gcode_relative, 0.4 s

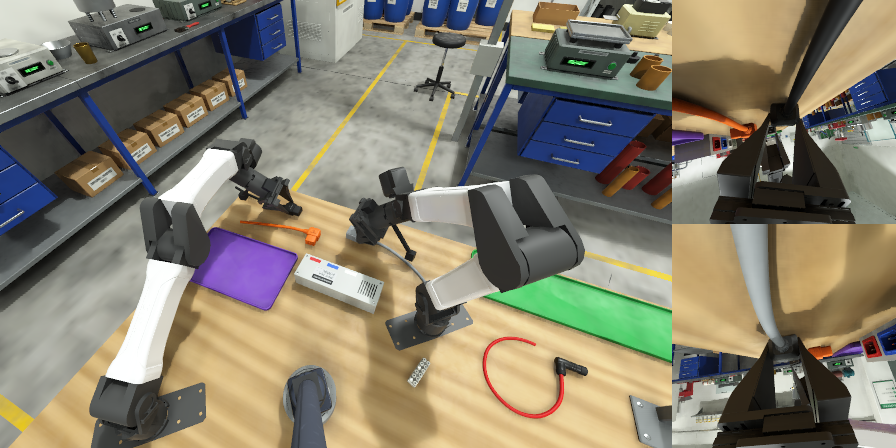R 330 -238 16, 48 49 -73, -71 70 0, 34. L 501 -58 28, -27 -70 -66, 70 -61 36, 34. Camera -87 -23 640, 60 -19 -77, -31 -95 0

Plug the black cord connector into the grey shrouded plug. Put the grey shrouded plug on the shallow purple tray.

T1 G91 G1 X0.0 Y0.0 Z0.0 A0.0 B0.0 C0.0 S24.1
T2 G91 G1 X-17.1 Y9.9 Z47.8 A0.3 B-0.1 C-0.2 S23.9
